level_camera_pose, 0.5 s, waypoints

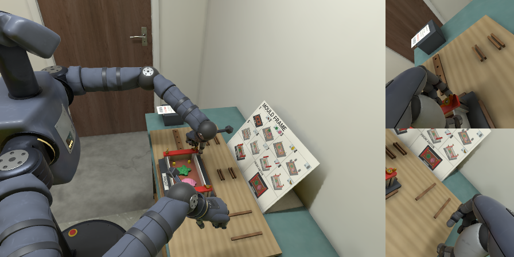R 96 663 397, 0 100 0, 90 0 43, 18, tips 15 24 124, 15 70 125, 6 44 74, -10 40 67, -21 39 60. L 76 740 796, 0 100 0, 28 0 -96, 19, tips 15 -24 124, 15 -72 126, 7 -43 74, -10 -40 66, -22 -39 60. Base. Camera 847, 4 62 79, 100 -7 0
R524666349500600500590500543018t500500500i500500500m500500500r500500500l500500500 L519685449500600500528500404019t500500500i500500500m500500500r500500500l500500500 B500500500

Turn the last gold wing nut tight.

Rr500500499l500500499 L519685448500600500528500404015i501506499l501501499 B500500499
